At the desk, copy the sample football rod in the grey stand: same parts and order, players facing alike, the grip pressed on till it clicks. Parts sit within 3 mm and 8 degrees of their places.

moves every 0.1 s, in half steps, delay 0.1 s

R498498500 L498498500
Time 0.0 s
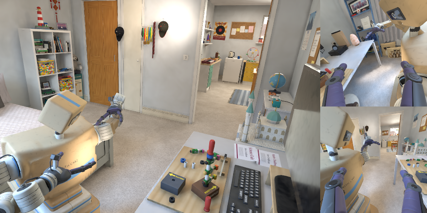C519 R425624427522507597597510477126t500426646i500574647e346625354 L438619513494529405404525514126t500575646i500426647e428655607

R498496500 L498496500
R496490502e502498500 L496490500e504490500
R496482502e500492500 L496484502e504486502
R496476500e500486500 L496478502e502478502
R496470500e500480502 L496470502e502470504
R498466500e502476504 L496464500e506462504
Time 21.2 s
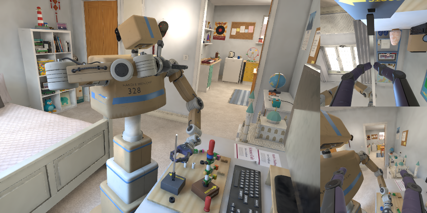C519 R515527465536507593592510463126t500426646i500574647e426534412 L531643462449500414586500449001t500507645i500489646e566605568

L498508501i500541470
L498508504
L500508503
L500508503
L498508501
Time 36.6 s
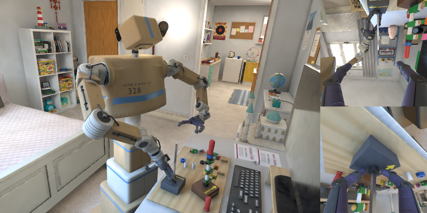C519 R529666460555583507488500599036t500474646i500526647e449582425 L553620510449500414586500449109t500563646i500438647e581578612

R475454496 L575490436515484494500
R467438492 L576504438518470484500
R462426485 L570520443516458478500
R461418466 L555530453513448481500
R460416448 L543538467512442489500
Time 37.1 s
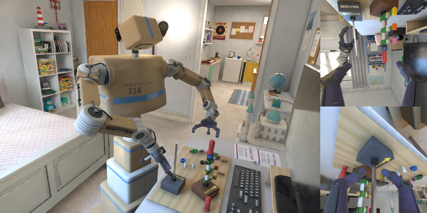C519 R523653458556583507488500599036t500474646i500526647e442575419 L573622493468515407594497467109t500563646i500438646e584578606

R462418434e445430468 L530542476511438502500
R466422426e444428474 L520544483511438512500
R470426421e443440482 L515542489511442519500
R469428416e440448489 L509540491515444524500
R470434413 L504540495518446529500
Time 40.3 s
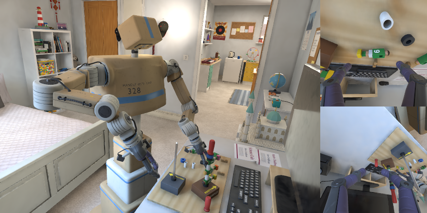C519 R506621410556583507488499599036t500474646i500526647e414550411 L581668491553584489521499598109t500563646i500438646e556610563

L504536502
L501528502
L502520503
hold
L500500503
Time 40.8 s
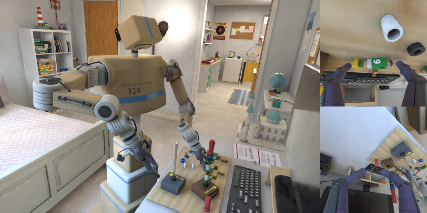C519 R506621410556583507488499599036t500474646i500526647e414550411 L582676491553584489520499598109t500563646i500438646e553612562

hold
hold
Lt500493500i500505500
hold
Lt500495500i500505500
Li500506500
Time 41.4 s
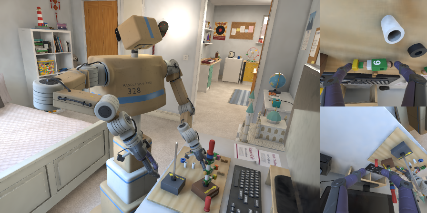C519 R506621410556583507488499599036t500474646i500526647e414550411 L582676491553584489521500598099t500557646i500442646e553612563

Li500506500
Lt500499500i500506500
Lt500497500i500506500
Lt500498500i500501500
Lt500494501i500510501
Lt500488501i500521500
L500494503t500482500i500529498
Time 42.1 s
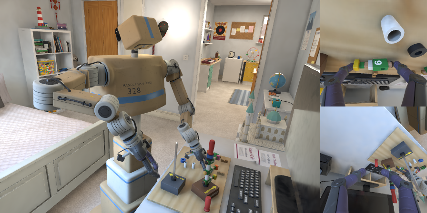C519 R506621410556583507488499599036t500474646i500526647e414550411 L582676491553584489521500598091t500556646i500448646e553612563

L499474506t500482500
L495450511499500498500t500479499i500528497
L487426519499504498500
L477412526497512500500
L470408524492528496500
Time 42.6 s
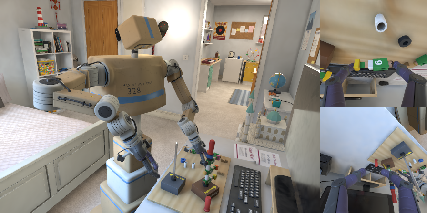C519 R506621410556583507488499599036t500474646i500526647e414550411 L580664494553583487523501597089t500555646i500450647e559610565

L463408517485544493500
L463420510481552491500
L462432502479554488500
L463440497479554485500
L463444492481556484500
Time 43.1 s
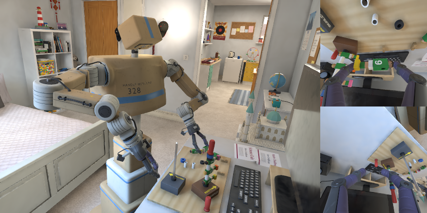C519 R506621410556583507488499599036t500474646i500526647e414550411 L570643495547575453562510578089t500555646i500450647e576598579

L460450492482554486500e553422501
L461456494485550486500e536440499
L460456492486550483500e525452511
L458452486486554481500
L452448478490556480500
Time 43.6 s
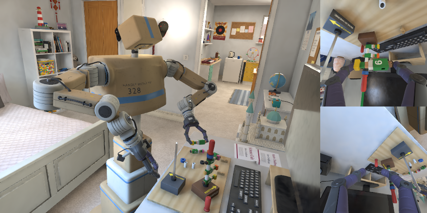C519 R506621410556583507488499599036t500474646i500526647e414550411 L561630491527560424592507538089t500555646i500450647e588580581

L449448473496556478500
L441446466505556479500
L436446459514554482500
L435446451527552483500e494318354
L440452444539544486500e457314344
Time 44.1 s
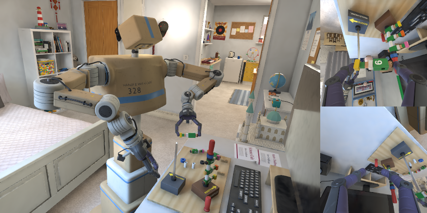C519 R507621410555583507488499599036t500474646i500526647e414550411 L542614479493561421598490483089t500555646i500450647e594549563

L444458439547538491500
L442466436549532497500
L448478444538526502500
L459494460520520503500
L478500479508514501500
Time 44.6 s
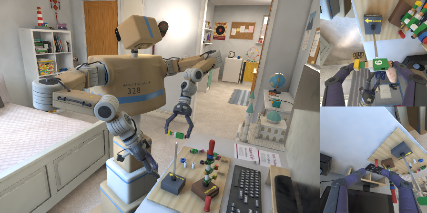C519 R506621410556583507488499599036t500474646i500526647e414549411 L529608465477583449589497455089t500555646i500450647e580527540

L493500493
L498498501
L498498504498500501500
hold
hold
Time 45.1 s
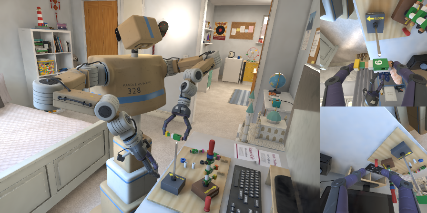C519 R506621410556583507488499599036t500474646i500526647e414549411 L526609463474584452587499451089t500555646i500450647e577527536

L498502504
L494510505
L492516506
L496518505
L500522503
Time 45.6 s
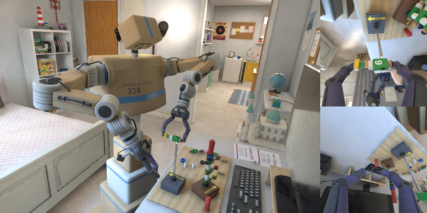C519 R506621410556583507488499599036t500474646i500526647e414549411 L525612463474584452587499451089t500555646i500450647e577530535

L500530503
L500548503e499532488
L500566503e497544485
L500580503
L501590504
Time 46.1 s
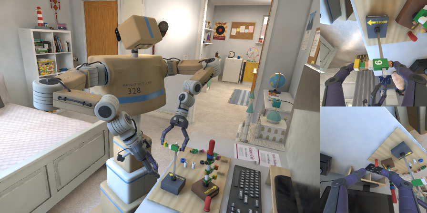C519 R506621410556583507488499599036t500474646i500526647e414550411 L525626463474584452587499451089t500555646i500450647e577537532

L501594504
L500596503
L500592503e483572490
L500590503e479568491
L500574503
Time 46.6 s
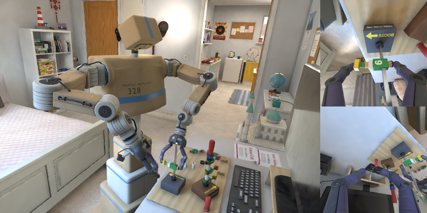C519 R506621410556583507488499599036t500474646i500526647e414550411 L525652463474584452587499451089t500555646i500450647e575557530

L501554504
L500528503
L500510503e498518504
hold
hold
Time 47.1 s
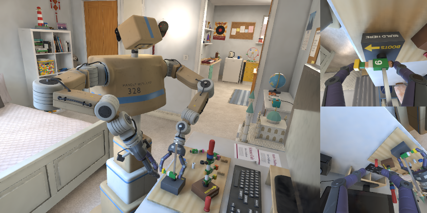C519 R506621410556583507488499599036t500474646i500526647e414550411 L525662464474584452587499451089t500555646i500450647e572567530

Lt500482500i500525498
Lt500492500i500512500
L500496503t500501500i500499500
Lt500503500i500497500
Lt500504500i500496500
Lt500504500i500494500
Lt500502500
Lt500499500
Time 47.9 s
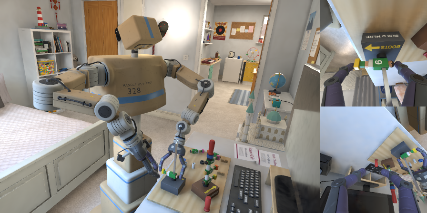C519 R506621410556583507488499599036t500474646i500526647e414550411 L525662464474584452587499451098t500560646i500445647e572567530

Li500499500
hold
L500496503
L504482509
L508462519
L510450525
L511448526
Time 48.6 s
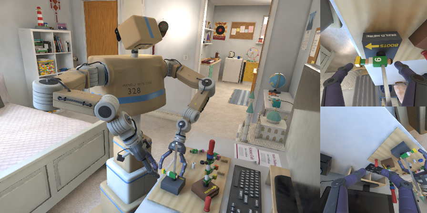C519 R506621410556583507488499599036t500474646i500526647e414550411 L526658465474584452587499451100t500559646i500442647e574564532

L508462519
hold
L500496503
L500498503
hold
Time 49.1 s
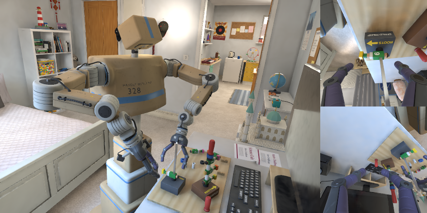C519 R506621410556583507488499599036t500474646i500526647e414550411 L528651468474584452587499451100t500559646i500442647e578559534

L505498506
L521504515502502499500
L544514530503506500500e525516539
L568524547504508502500e539530568
L588532567503510500500e544534589
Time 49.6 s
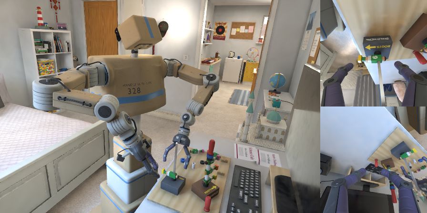C519 R506621410556583507488499599036t500474646i500526647e414550411 L532653471473584454586499449100t500559646i500442647e581560539

L596536586501512502500e542530603
L594534597501510502500e534528609
L588532602500510500500e524524609
L571526592499510498500e514516591
L547514565e506508560
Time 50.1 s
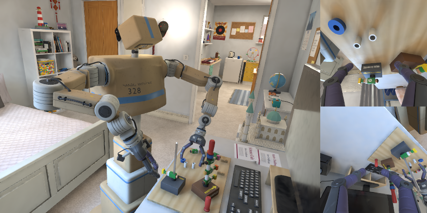C519 R506621410556583507488499599036t500474646i500526647e414550411 L557662494468585458581501441100t500559646i500442647e591568567

L525506539500502500500
hold
hold
hold
hold
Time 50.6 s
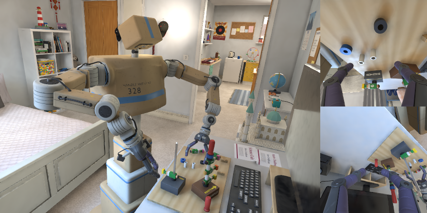C519 R506621410555583507488499599036t500474646i500526647e414550411 L564665503467585458579500439100t500559646i500442647e592569575

hold
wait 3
L496512498t500490500i500510500
L494526495t500488500i500512500
L494536495i500512500
L496536495t500494500i500512500
